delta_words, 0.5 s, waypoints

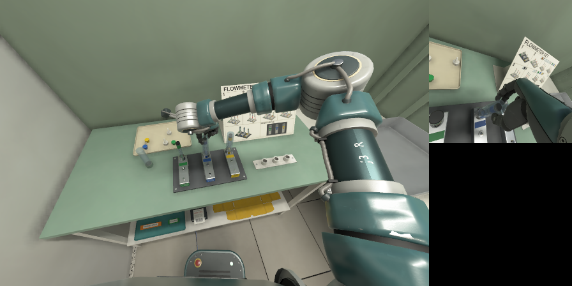R -42 459 409, 1 100 -1, 41 1 91, 27, tips 16 25 125, 24 66 126, 7 66 126, -10 40 66, -21 39 59. Base. Camera 1476, 0 77 64, 100 0 0

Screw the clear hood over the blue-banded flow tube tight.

R left 1 up 1 away 1 cw 24 close 16t501511498i499495498m499494497r500500495l501501495 B500500500
